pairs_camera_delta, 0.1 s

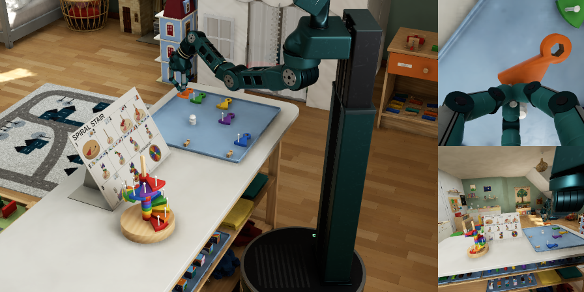R -165 -251 2701, -1 85 52, 98 10 -15, 0, tips 0 -6 152, 7 4 152, -8 4 152. Base. Camera 1327, 1 -85 -52

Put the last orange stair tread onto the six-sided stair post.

position x=+1 y=-8 z=-5 rotation rx=-0.3 ry=+0.0 rz=-0.2 grip=+1 thumb thumb_x=+0 thumb_y=+12 thumb_z=-6 index index_x=-15 index_y=-9 index_z=-10 middle middle_x=+17 middle_y=-10 middle_z=-11 | base forward=+0 left=+0 turn_left=+0.0
